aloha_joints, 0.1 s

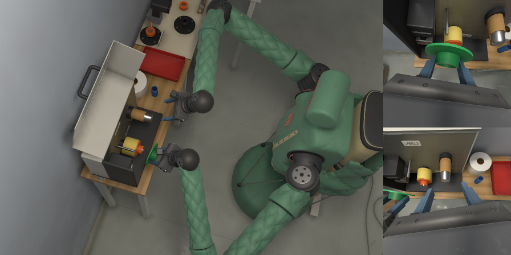R joints 106 19 -80 113 -113 101 79, 698 112 259, 67 0 -74, 13 -98 12, 67. L joints 68 62 -44 130 -113 88 46, 697 292 175, 65 -15 -74, -22 -97 0, 51. Torso joints 471. Base. Camera 538 779 1768, 3 -38 -93, -97 -22 6
[1.194, 1.087, -0.776, 2.264, -1.976, 1.533, 0.794, 0.46, 1.852, 0.331, -1.388, 1.969, -1.967, 1.754, 1.387, 0.61, 0.471, 0.000, 0.000, 0.000]

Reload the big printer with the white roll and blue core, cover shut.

[1.191, 1.095, -0.772, 2.264, -1.971, 1.528, 0.788, 0.37, 1.790, 0.321, -1.429, 1.974, -2.050, 1.747, 1.518, 0.61, 0.471, 0.000, 0.000, 0.000]
